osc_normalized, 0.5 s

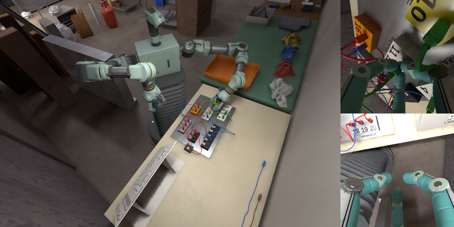R 436 -120 299, 0 0 -100, 0 -100 0, 23, tips 0 -19 146, 17 9 147, -17 10 147. L 399 272 67, 8 -65 -76, -17 74 -65, 9, tips 0 15 145, 12 0 144, -10 -1 142. Base. Camera 990 -121 947, -59 8 -80, 27 96 -10

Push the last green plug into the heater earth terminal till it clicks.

[0.000, 0.000, 0.000, 0.000, 0.000, 0.000, 0.68, 0.000, 0.000, 0.000, 0.000, 0.000, 0.000, 0.000, 0.000, 0.000, -0.001, -0.004, -0.008, 0.000, 0.000, 0.000, 1.00, 0.000, 0.013, 0.017, 0.000, 0.000, 0.000, 0.000, 0.000, 0.000, 0.000, 0.000, 0.000]
